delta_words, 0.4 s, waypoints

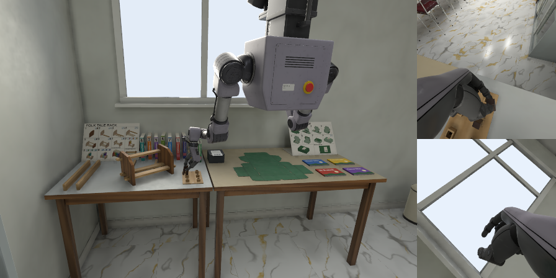R 436 -2 1569, -12 61 78, -29 -77 57, 11, tips 15 28 124, 22 65 125, 5 43 74, -11 40 66, -27 38 59. L -127 561 1275, -56 83 2, -68 -47 56, 0, tips 13 -38 124, 21 -58 126, 5 -44 65, -12 -41 57, -27 -38 53. Base. Camera 1438, 1 28 96, 100 -2 0

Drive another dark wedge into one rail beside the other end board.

R right 0 open 1t500500500i500500500m500500500r500500500l500500500 L left 22 up 10 tipaway 12 ccw 25 tipleft 5t505484495i498517493m500499498r500499499l500500500 B500500500
